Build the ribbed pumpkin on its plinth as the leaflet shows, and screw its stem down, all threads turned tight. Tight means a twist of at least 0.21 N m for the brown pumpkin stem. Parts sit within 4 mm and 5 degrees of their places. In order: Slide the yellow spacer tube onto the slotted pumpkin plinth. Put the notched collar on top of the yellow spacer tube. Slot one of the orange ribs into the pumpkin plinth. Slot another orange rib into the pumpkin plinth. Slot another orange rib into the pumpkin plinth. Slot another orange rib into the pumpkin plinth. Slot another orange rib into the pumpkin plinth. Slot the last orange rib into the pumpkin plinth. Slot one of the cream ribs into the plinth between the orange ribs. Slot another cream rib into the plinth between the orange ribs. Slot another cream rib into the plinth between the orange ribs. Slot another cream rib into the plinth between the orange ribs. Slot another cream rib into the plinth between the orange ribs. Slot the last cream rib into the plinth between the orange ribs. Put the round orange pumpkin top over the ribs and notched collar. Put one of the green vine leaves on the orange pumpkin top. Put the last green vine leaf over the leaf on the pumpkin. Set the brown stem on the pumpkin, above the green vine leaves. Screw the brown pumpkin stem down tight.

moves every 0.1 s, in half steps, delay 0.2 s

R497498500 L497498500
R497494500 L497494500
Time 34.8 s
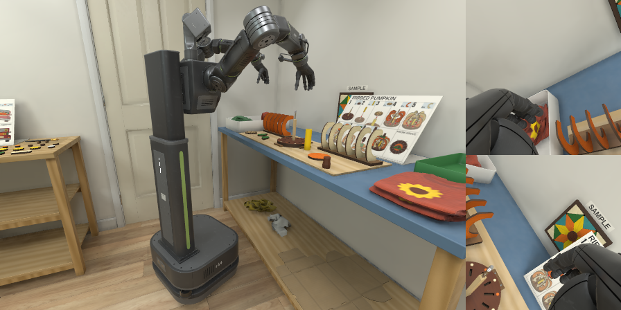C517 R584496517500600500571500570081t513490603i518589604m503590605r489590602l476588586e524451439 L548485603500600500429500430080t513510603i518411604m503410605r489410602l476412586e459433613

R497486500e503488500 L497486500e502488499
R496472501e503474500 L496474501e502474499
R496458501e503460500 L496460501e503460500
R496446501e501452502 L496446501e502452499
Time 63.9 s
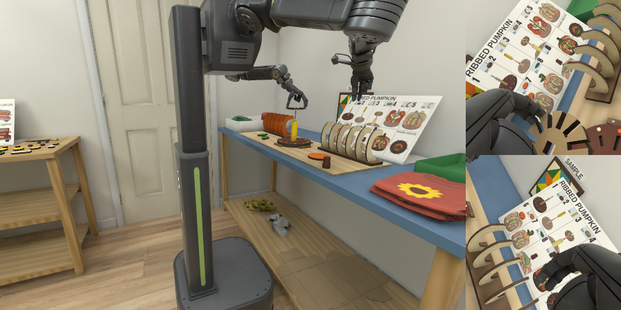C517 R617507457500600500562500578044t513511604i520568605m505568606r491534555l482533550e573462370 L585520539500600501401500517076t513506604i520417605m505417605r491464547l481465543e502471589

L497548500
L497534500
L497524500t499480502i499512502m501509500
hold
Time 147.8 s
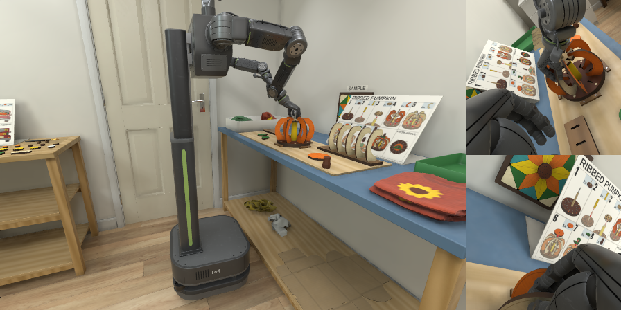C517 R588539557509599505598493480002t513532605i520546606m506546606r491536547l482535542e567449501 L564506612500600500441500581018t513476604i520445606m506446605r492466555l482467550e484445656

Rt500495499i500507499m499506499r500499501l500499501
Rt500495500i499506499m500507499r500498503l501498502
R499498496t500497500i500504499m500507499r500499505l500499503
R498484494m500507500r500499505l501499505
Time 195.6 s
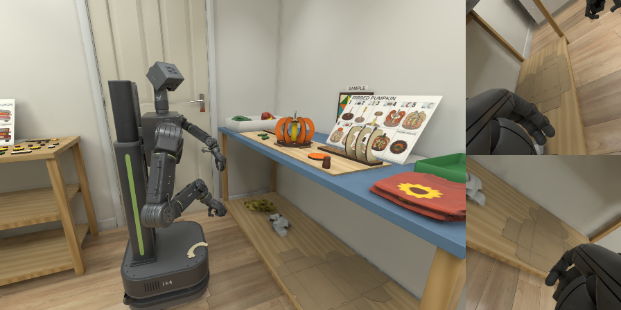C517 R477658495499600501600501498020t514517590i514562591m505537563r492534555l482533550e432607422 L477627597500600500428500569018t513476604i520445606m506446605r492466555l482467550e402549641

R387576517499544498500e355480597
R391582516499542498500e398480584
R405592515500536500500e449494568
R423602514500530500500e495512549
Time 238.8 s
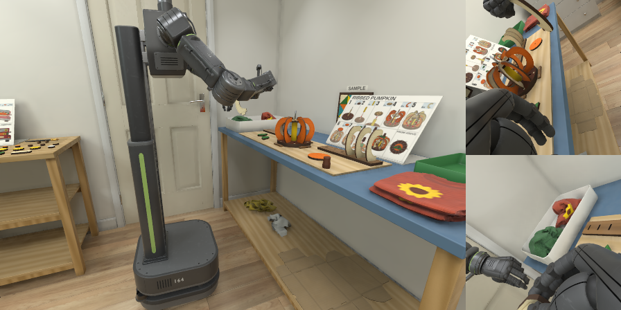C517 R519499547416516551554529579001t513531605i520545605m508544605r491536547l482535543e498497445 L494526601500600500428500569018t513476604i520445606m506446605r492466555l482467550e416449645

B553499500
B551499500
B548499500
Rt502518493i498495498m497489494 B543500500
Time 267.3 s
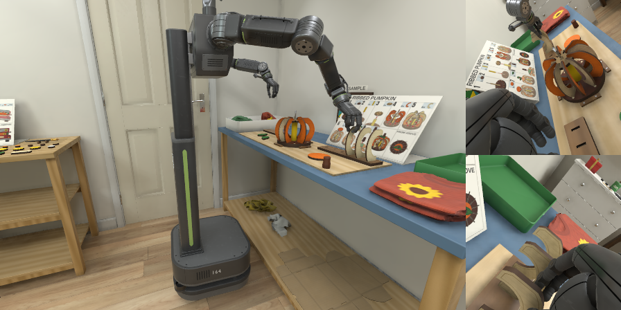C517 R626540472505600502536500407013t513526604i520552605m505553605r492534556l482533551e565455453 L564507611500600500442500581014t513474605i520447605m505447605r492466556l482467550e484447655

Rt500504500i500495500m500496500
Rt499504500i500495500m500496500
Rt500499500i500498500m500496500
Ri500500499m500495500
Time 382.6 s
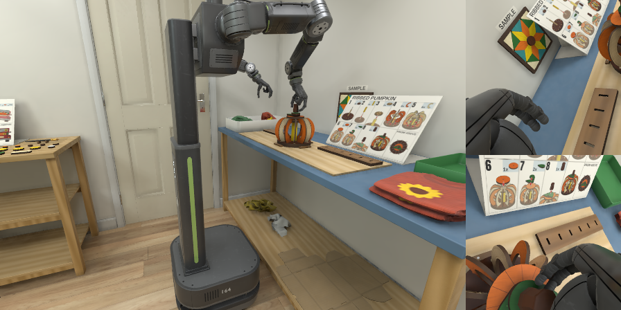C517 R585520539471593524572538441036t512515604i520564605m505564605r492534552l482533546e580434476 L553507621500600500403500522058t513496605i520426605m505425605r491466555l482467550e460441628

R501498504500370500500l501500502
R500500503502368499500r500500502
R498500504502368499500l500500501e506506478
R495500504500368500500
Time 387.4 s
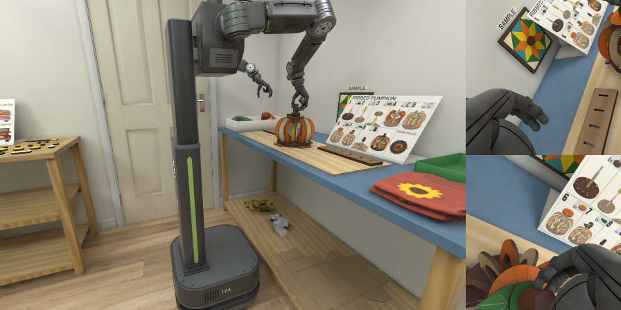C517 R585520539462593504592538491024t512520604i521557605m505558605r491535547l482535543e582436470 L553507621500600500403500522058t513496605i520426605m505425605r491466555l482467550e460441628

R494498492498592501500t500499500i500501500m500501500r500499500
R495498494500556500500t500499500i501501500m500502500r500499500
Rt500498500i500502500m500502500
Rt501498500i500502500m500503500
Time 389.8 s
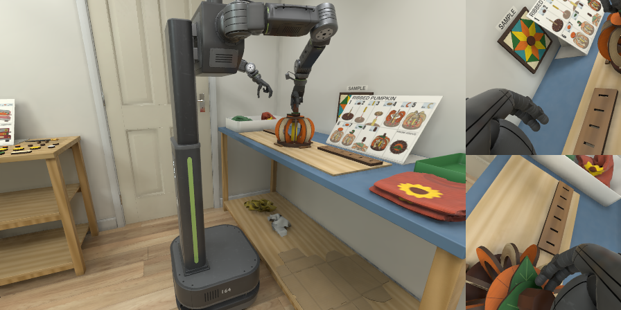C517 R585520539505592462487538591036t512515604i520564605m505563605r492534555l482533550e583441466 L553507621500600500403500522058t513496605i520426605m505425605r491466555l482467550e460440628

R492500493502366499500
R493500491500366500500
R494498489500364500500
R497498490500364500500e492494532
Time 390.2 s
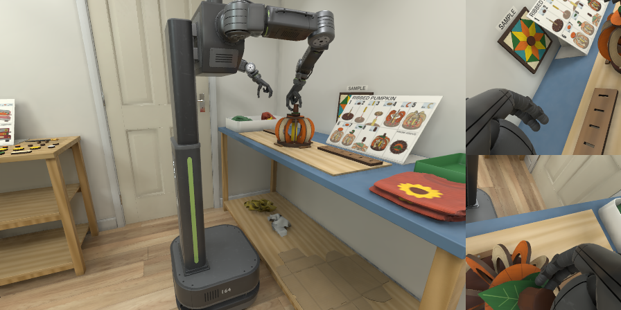C517 R584520539531593479424538553036t512515604i520564605m505563605r492534555l482533550e582445469 L553507621500600500403500522058t513496605i520426605m505425605r491466555l482467550e460440628

R500498490500366500500e491468540
R500498490499366498500e490454543
R500498490499370498500t500502500i500498500m501499500e488458537
R501498492500388500500t500504500i500496500m501496500e491470525
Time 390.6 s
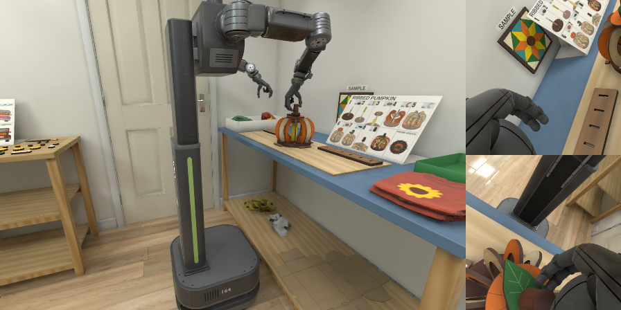C517 R584520539536593509410537479036t512515604i520564605m505563605r492534555l482533550e581445473 L553507621500600500403500522058t513496605i520426605m505425605r491466555l482467550e460440628

R502498493498414501500i500496500
R502498493500448500500t500504500i500496500m500496500
Rt500503500i500496500m500496500
Rt500498500i500496500m500496500
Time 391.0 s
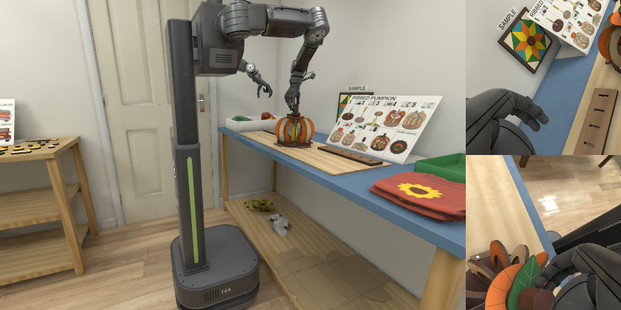C517 R584520539523593529441537429029t512518604i520560605m506560605r492534555l482533550e580439478 L553507621500600500403500522058t513496605i520426605m505425605r491466555l482467550e460441628

R499500498500502500500t500501500i501500500m499500500
R497500500500520500500t501508498i500497499m500498499r500500499l500500499
R497500500500542500500t501516497i499495499m500495498r500500497l500500498
R497500502500576500500t502518495i499492498m500493497l501500498e500504503
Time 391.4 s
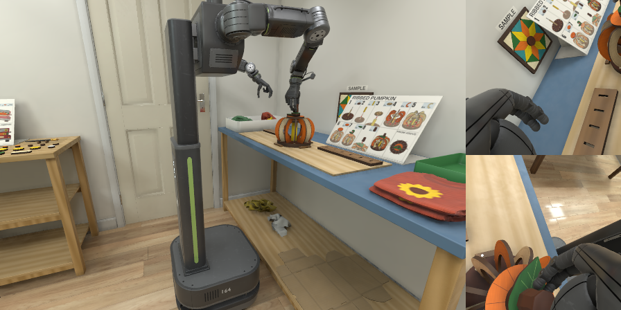C517 R584520538522593530444537426028t512518604i520559605m505559605r492534555l482533550e580439478 L553507621500600500403500522058t513496605i520426605m505425605r491466555l482467550e460441628

R495500504500606500500t502516496i499491498m500492497l501500498
R495500504500626500500t502516496m499491497r500500498l501501498
R496500505500632500500i498491498r500500498e505500486
R499500506502634499500r500500498l500500498
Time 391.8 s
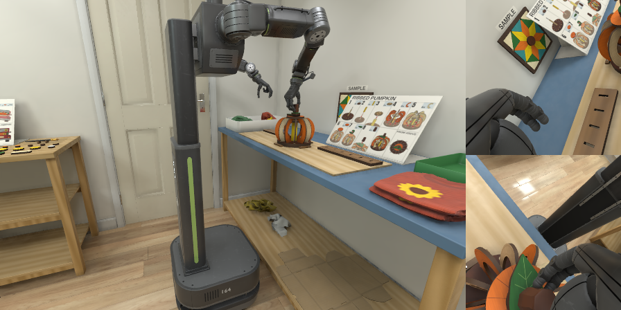C517 R584520539534593515416537461025t512521604i521558605m506559604r492534553l483533547e580440478 L553507621500600500403500522058t513496605i520426605m505425605r491466555l482467550e460441628

R501500504502634499500e508498474
R502500506502634499500r500500498l500500498
R504498505500634500500e508504471
R505498504500634500500
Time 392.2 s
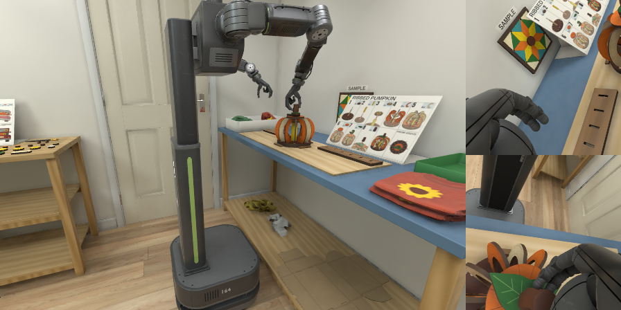C517 R584520539535593485415538536025t512521604i520558605m505558604r492534550l482533545e581439474 L553507621500600500403500522058t513496605i520426605m505425605r491466555l482467550e460440628

R507500502502634499500t502516496m500492498r500501498l500501499e501474489
R507500499502634499500
R508498497502634499500e498466497
R508500497500634500500e498478497
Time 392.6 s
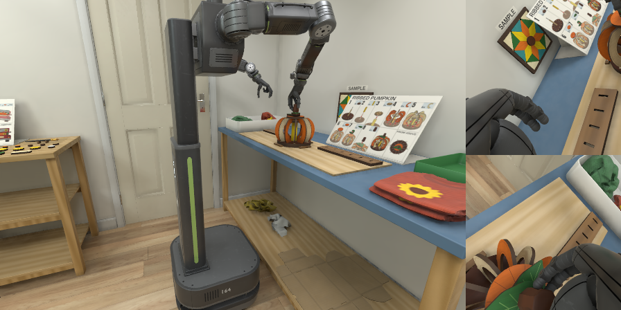C517 R584520539513592464468538587025t513521604i520558605m505558604r492534548l482534544e582438470 L553507621500600500403500522058t513496605i520426605m505425605r491466555l482467550e460440628

R508500494500634500500e499488498
R507500492500634500500r499501499l500501499e500500503
R505500491500634500500e501508502
R503500490500634500500e499508506
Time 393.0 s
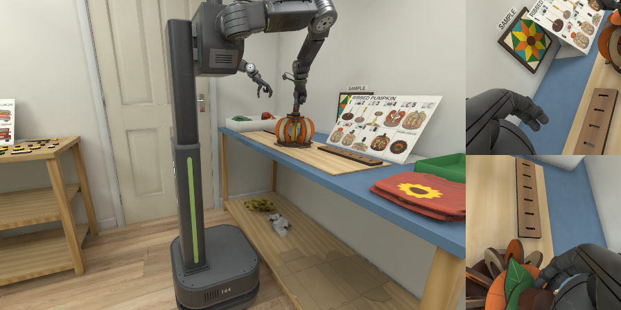C517 R585520539483593466542538582025t513521604i520558605m505558605r492535548l482534544e581433469 L553507621500600500403500522058t513496605i520426605m505425605r491466555l482467550e460441628

R503500490500634500500e500522510
R501500489499634498500e500526513
R499500488500636500500e498522517
R497500490500636500500e492502529
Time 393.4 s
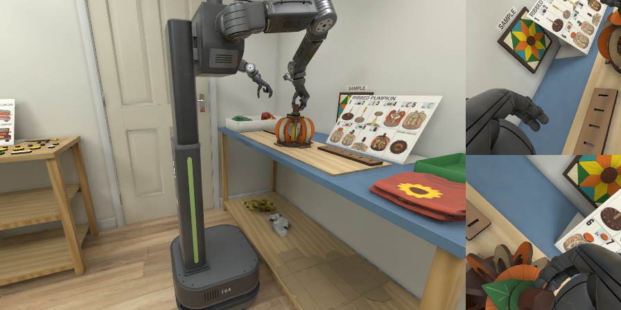C517 R585520539464593490589538525025t513521604i520558605m505558605r491535547l482535543e582434470 L553507621500600500403500522058t513496605i520426605m505425605r491466555l482467550e460441628

R494500489500632500500t501513497i499493498m500494498r500501500e492502532
R495500491498612501500t500505499i500497499m500498499e492504529
R497500492498586501500t500499500i500501500m500501500r500499500
R496500495500552500500i500502500r500499500
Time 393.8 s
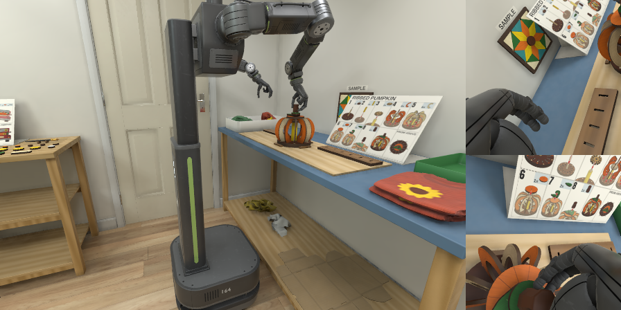C517 R585520539468593520579537452025t513520604i520558605m505558605r491536547l482535543e581435473 L553507621500600500403500522058t513496605i520426605m505425605r491466555l482467550e460441628

R496498495500524500500t501499500m500502500
R498498497t501499500i500503500m500503500
Rt501497500i500503500m500504500
Ri500503500
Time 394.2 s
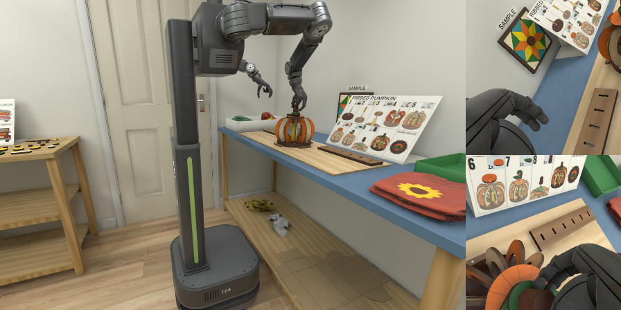C517 R585521538476593528561537430029t512518604i520560605m505559605r491535547l482535543e580436475 L553507621500600500403500522058t513496605i520426605m505425605r491466555l482467550e460441628

R499498498500496500500
R499498498500480500500i500502500m500501500r500500501l500499503
R502496499500458500500i500501500m500501500r500499505
R503496500500424500500t500499500r500499504l501498505
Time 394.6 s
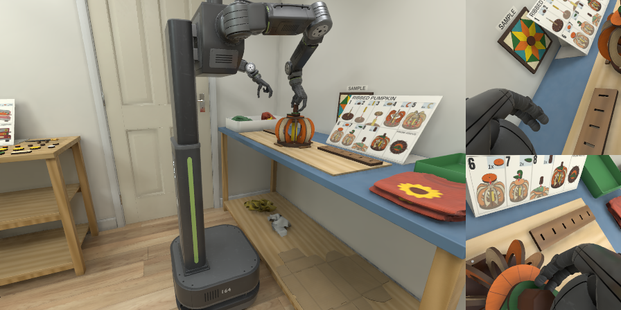C517 R585521538475593528562537431035t513516604i520563605m505563605r491535547l482535543e580436475 L553507621500600500403500522058t513496605i520426605m505425605r491466555l482467550e460441628

R502496503501394502500l500499502e504488482
R502498503501376502500r500500504l501498503
R501498504500368500500
R498498504502366499500r500500504l501499502e506498478
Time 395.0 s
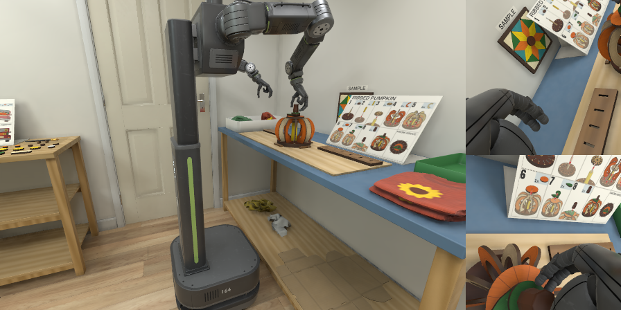C517 R585520539464593512587538468036t513515604i520564605m505564605r491534551l482533547e581436473 L553507621500600500403500522058t513496605i520426605m505425605r491466555l482467550e460441628

R496498505502366499500r500500502
R495498504502366499500
R495500504500366500500l500501501e505514484
R494500502501366502500
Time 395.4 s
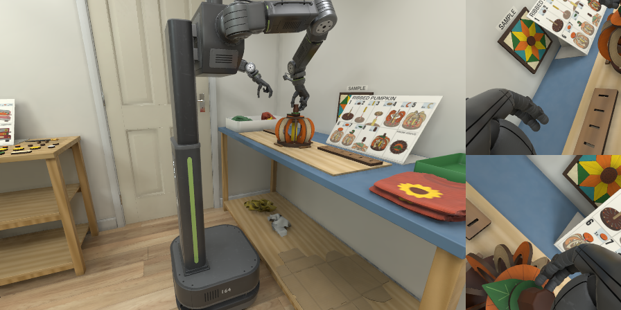C517 R585520539467593482582538542036t513515604i520564605m505564605r492534555l482532549e582435469 L553507621500600500403500522058t513496605i520426605m505425605r491466555l482467550e460441628

R493500501501366502500
R492498499503366500500e502530493
R490498497503366500500
R492498496500366500500
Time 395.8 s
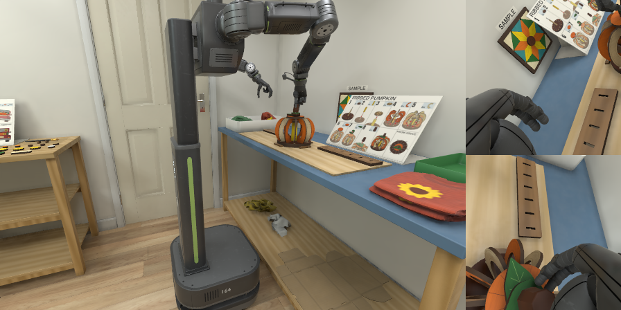C517 R585520539490592463524538589036t513515604i520564605m505564605r492534555l482533550e582438467 L553507621500600500403500522058t513496605i520426605m505425605r491466555l482467550e460440628

R492500496500366500500e497532515
R491500495500366500500e495526519
R492498493500366500500e494524525
R493498491500366500500e494522528
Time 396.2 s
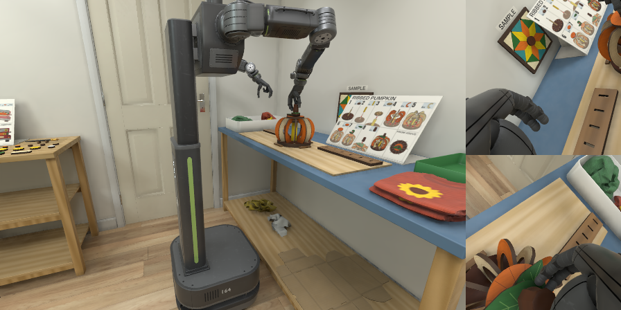C517 R584520539520592468451538578036t513515604i520564605m505564605r492534555l482533550e582443467 L553507621500600500403500522058t513496605i520426605m505425605r491466555l482467550e460441628

R495498491500364500500e492516526
R497498490500364500500e492496532
R497500490500366500500e491474540
R500500490500366500500e489458541 Le507498499
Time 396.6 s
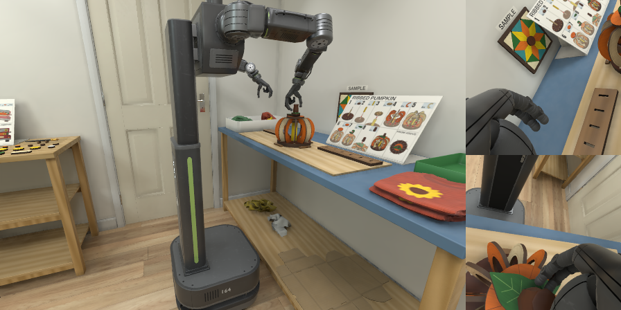C517 R584520539537593494409538517036t513515604i520564605m505564605r492534555l482533550e582447471 L553507621500600500403500522058t513496605i520426605m505425605r491466555l482467550e460441628

R503498490500370500500t500502500i500498500m500499500e489462539
R503498490498388501500t500505500i500495500m500496500e491474527
R502498493499414498500
R501498494500448500500i500495500m500496500
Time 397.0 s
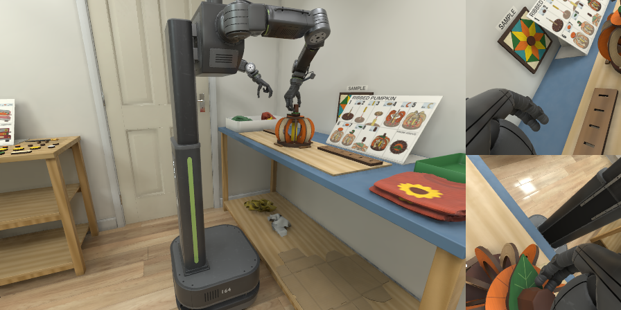C517 R584520539530593523425538445035t513515604i520563605m505563605r492534555l482533550e580441477 L553507621500600500403500522058t513496605i520426605m505425605r491466555l482467550e460441628

R499498496500476500500t500503500i500495500m501496500
Rt500498500i500501500m501496500
R499500498500502500500t500499500i500499500m500501500
R499500498500520500500t500507499i499496499m500498499r500500499l500500499
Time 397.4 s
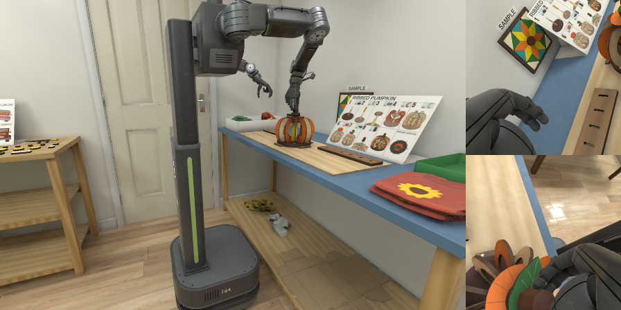C517 R584520538521593531445537425027t513519604i520559606m505559605r492534555l482533550e580439478 L553507621500600500403500522058t513496605i520426605m505425605r491466555l482467550e460441628

R497500500500544500500t501513497i499493498m500495498r500500497l500500498
R496500501500578500500t500508499i499495499m500497499l501500498e500502500
R495500504500606500500t501508499i499495499m500496499l501500498
R495498504502624499500t502509498i499494499m499495499r500500498l501500498
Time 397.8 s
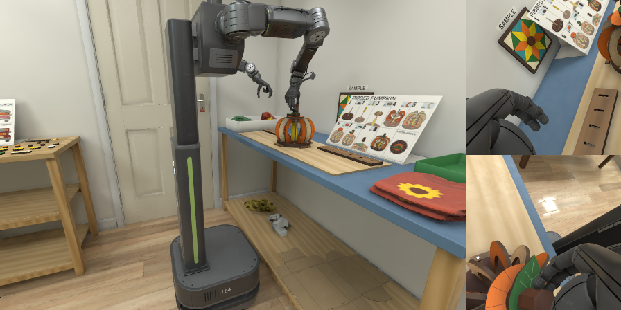C517 R584520539526593526434537435026t512520604i520558605m506558605r492534554l482533549e580440478 L553507621500600500403500522058t513496605i520426605m505425605r491466555l482467550e460441628

R496500505502632499500t502511497i499493498r500500498e505496486
R499500506500634500500t502513497i499492498m499494498r500500498l500500498
R502498506500634500500t502515496i499491498m500493498r500500498l500500498e507502477
R504498505500634500500t502516496r500500498
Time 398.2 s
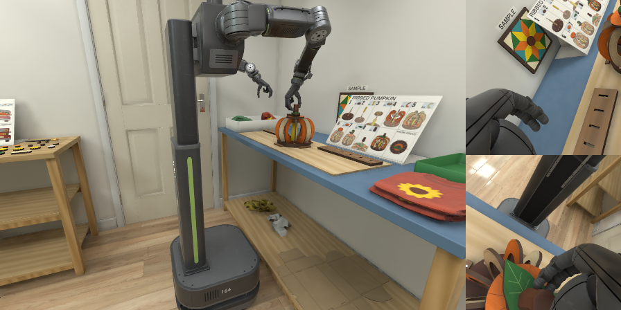C517 R584520539538593501407538498025t512520604i520558605m505558605r492534551l483533547e580440476 L553507621500600500403500522058t513496605i520426605m505425605r491466555l482467550e460441628

R505500504502634499500r500500498l500501498e508502468
R504500502502634499500t502515496r500501498
R506500501502634499500
R507500499502634499500
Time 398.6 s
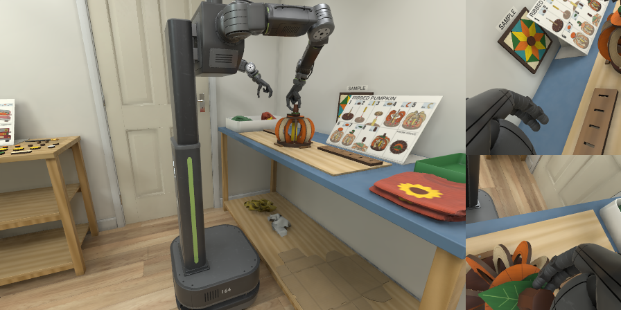C517 R584520539526593472436538567025t513521604i520558605m505558605r492533549l482534544e581439472 L553507621500600500403500522058t513496605i520426605m505425605r491466555l482467550e460440628

R508500497500634500500
R506498495500634500500e499480498
R506498495500634500500r500501499l500501499e499488498
R507500492500634500500e500500500
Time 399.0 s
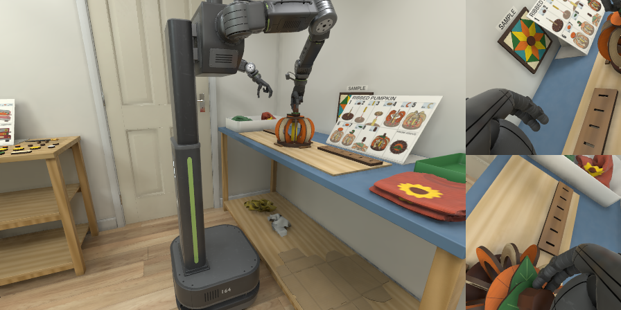C517 R585520539498593462506538592025t513521604i520558605m505558605r492534548l482534544e582434470 L553507621500600500403500522058t513496605i520426605m505425605r491466555l482467550e460441628

R505500491500634500500e499504506
R503500490499634498500e499508508
R503500490499636498500e501522507
R501500489500636500500
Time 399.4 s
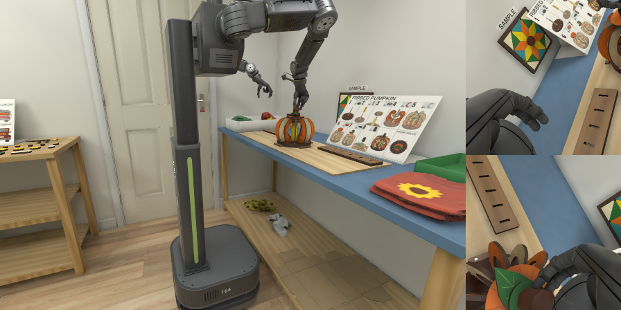C517 R585520539471593476571538559025t513521604i520558605m505558605r492535547l482535543e582433469 L553507621500600500403500522058t513496605i520426605m505425605r491466555l482467550e460441628

R499500488500636500500
R497500490498634501500e492502532
R497500490498630501500t501512497i499493498m500494498r500501500e490498536
R495500491500612500500t500505499i499497499m500498499e492502529
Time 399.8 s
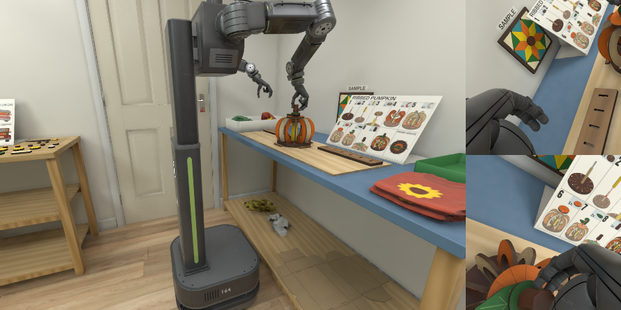C517 R585520539463593506592537486025t513521604i520558605m505558605r492535547l482535543e582436470 L553507621500600500403500522058t513496605i520426605m505425605r491466555l482467550e460440628

R495498494500586500500t500499500i500501500m500501500r500499500
R496498495500552500500i500502500m500502500r500499500
Rt501499500i500502500m500502500
Rt501498500i500503500m500502500
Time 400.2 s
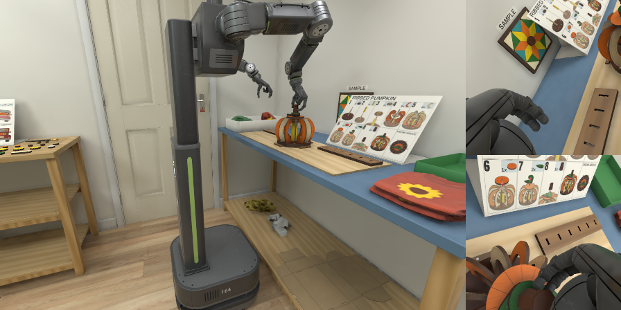C517 R585520538474593527565537434027t512519604i520559605m505559605r492535547l482535543e580436475 L553507621500600500403500522058t513496605i520426605m505425605r491466555l482467550e460441628

Rt501497500i500503500m500503500
hold
Ri500502500m500502500r500500502l500500501
R500498497500484500500i500502500m500502500r500501504l501498502
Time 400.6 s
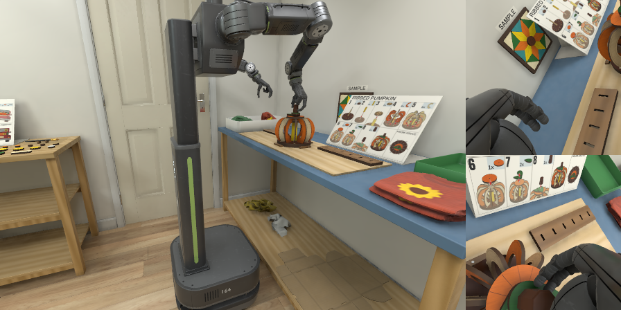C517 R585520538476593528561537430033t513517604i520562605m505562605r492535547l482535543e580436475 L553507621500600500403500522058t513496605i520426605m505425605r491466555l482467550e460441628

R500496497500462500500r500499505l500498504
R500496500500426500500r500499502l500499503
R501498502500396500500t500499500r499500502l500500502e503490485
R502498503500376500500r499500503l500500501
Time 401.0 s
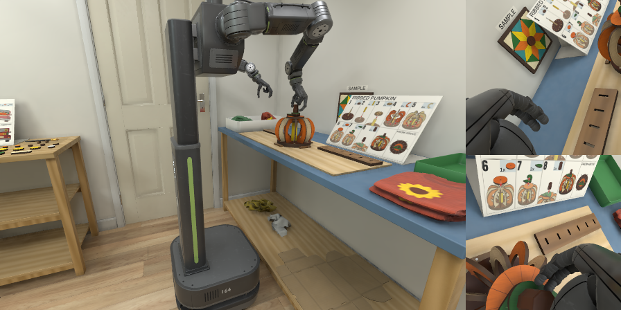C517 R585520538472593524570537439036t513515604i520564605m505564605r492535551l482533546e580436475 L553507621500600500403500522058t513496605i520426605m505425605r491466555l482467550e460441628

R501498504500368500500l500500501
R499498506500366500500r500500502l500500501e506500478
R498498504501366502500r500500501l500500501
R495498504501366502500l500500501e505506481
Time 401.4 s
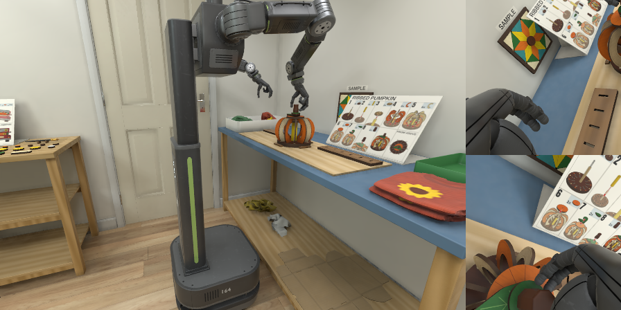C517 R585520539463593498593538504037t513515604i520564605m505564605r491534554l482533547e581435471 L553507621500600500403500522058t513496605i520426605m505425605r491466555l482467550e460441628

R495498504503368500500l500500501
R494500502502368499500l501500501
R493500501502366499500l501500501e503520490
R492498499500366500500
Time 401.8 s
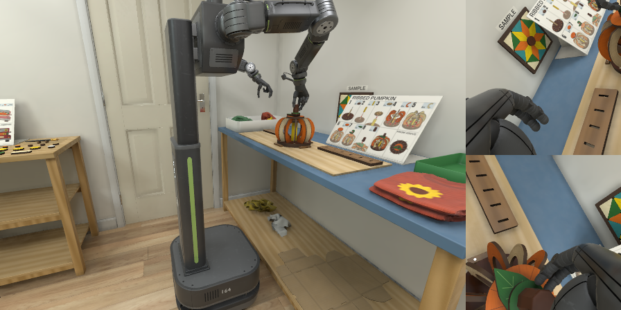C517 R585520539476592471560538571037t513515604i520564605m505564605r491534555l481533549e582436468 L553507621500600500403500522058t513496605i520426605m505425605r491466555l482467550e460440628

R492498499501366502500l500500501
R490498497501366502500
R492500496501366502500e497534510
R492500493500366500500e495528516
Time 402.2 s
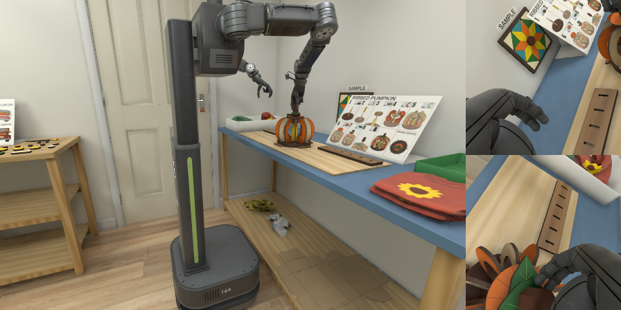C517 R585520539505592462489538592037t513515604i520564605m505564605r491534555l482533549e583440466 L553507621500600500403500522058t513496605i520426605m505425605r491466555l482467550e460441628

R492500493500364500500e494524528
R491498492500364500500e493522523
R494498492500366500500e492518526
R497498490500366500500e492498529
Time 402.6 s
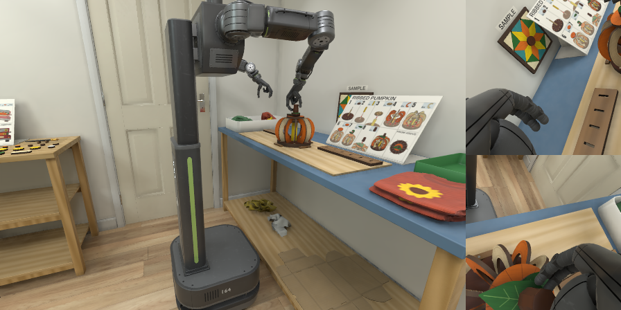C517 R584520539531593478424538553037t513515604i520564605m505564605r491534555l482533550e582445469 L553507621500600500403500522058t513496605i520426605m505425605r491466555l482467550e460441628

R499500488500366500500e491472537
R500498490500366500500e491460540
R503498490500368500500t500501500i499499500m500499500e488456540
R503498490500386500500t500504500i499495500m500496500e491470527
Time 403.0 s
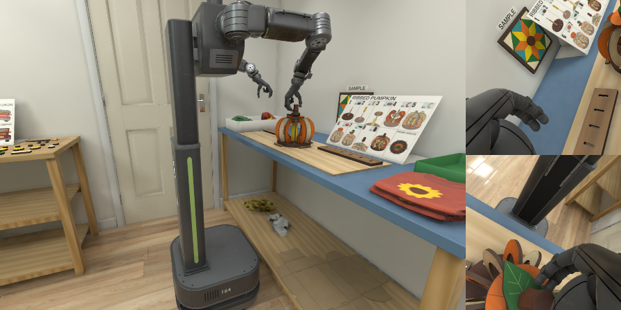C517 R584520539537593508409538481037t513515604i520564605m505564605r491534555l482533550e581445473 L553507621500600500403500522058t513496605i520426605m505425605r491466555l482467550e460441628

R502498493500410500500
R501498494499444498500t500504500i500496500m500496500
Rt500503500i500496500m500496500
Rt500503500i500501500m500496500
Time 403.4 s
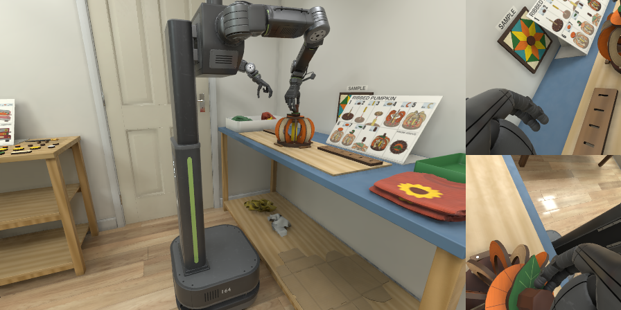C517 R584520539524593529441538429030t513518604i520560605m505561605r491534555l482533550e580439478 L553507621500600500403500522058t513496605i520426605m505425605r491466555l482467550e460441628

R499500498500500500500t500498500i500501500m500498500
R499500498500518500500t500505499i500497499
R497500500500540500500t500511498i500493499m500496499r500500498l501500498
R496500501500574500500t500508499i500495499m500497499e502508499
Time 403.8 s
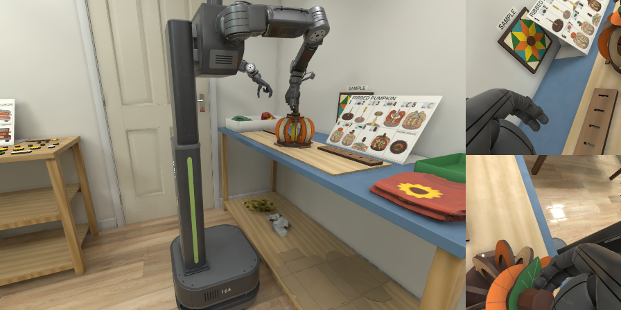C517 R584520538522593530445537425029t513518604i520560605m505559605r491534555l482533550e580439478 L553507621500600500403500522058t513496605i520426605m505425605r491466555l482467550e460441628

R495500504500604500500t501508499m500496499r500500498
R495500504502624499500t502509498i499495499m500495498r500500498l501500498e503500490
R496500505503632500500t502511498i499494499m500494498r500500498
R499500506503634500500t502513497i499494499m499494498r500500498l500500498
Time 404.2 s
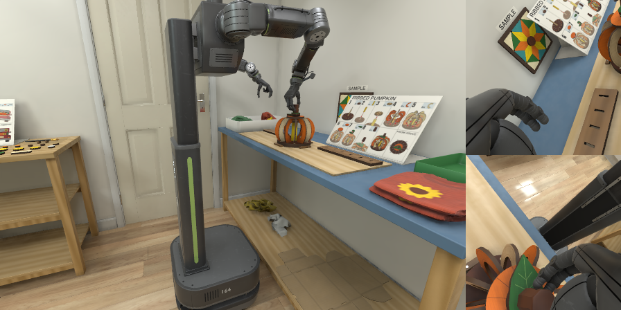C517 R584520539534593516417537459026t512520604i520558605m506558605r491534553l482533548e580440478 L553507621500600500403500522058t513496605i520426605m505425605r491466555l482467550e460440628

R501500504501634502500t502515496i499493498m499493497r500500498l500500498
R502500503500634500500t502515496i498492498r500500498
R505500504500634500500m500493498r500500498l500500498e506496472
R505500504502634499500r500501498
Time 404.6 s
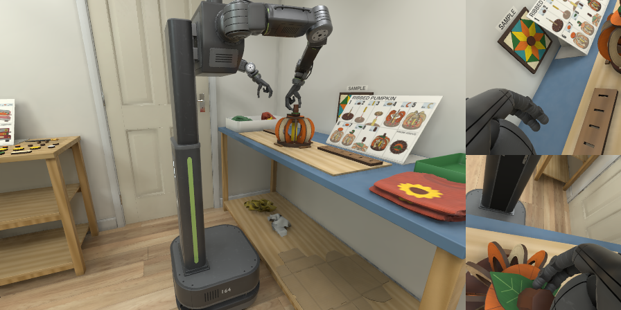C517 R584520539535593486413537533025t512521604i520558605m505558604r492534551l482533546e581440474 L553507621500600500403500522058t513496605i520426605m505425605r491466555l482467550e460440628

R506500501502634499500
R507500499502634499500
R508500497500634500500r500501498l500501499e498466497
R508500497500634500500e499482496
